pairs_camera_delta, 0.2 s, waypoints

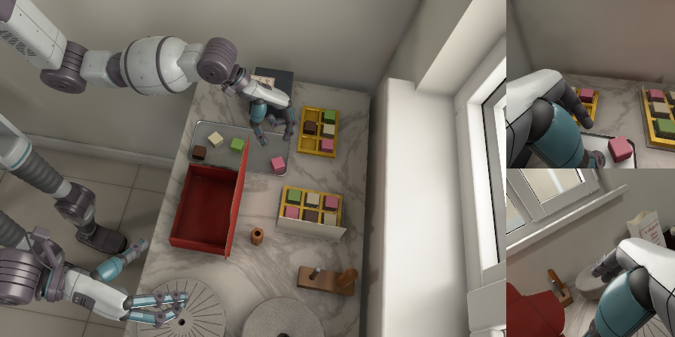R -183 203 808, 69 -20 70, 63 65 -43, 119, tips 21 -14 152, 30 130 154, 6 130 155. L 58 -82 1086, 11 83 54, -96 23 -15, 22, tips 21 -29 153, 22 -87 155, 9 -54 93. Base. Camera 1792, 5 -46 -89

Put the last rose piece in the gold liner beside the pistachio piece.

R: position x=+0 y=-1 z=+1 rotation rx=-0.1 ry=+0.0 rz=+0.0 | L: position x=-21 y=+12 z=-5 rotation rx=-3.4 ry=-1.4 rz=-2.3 grip=+1 thumb thumb_x=+0 thumb_y=+0 thumb_z=+0 index index_x=+0 index_y=+0 index_z=+0 middle middle_x=+0 middle_y=+0 middle_z=+0 | base forward=+0 left=+0 turn_left=+0.0
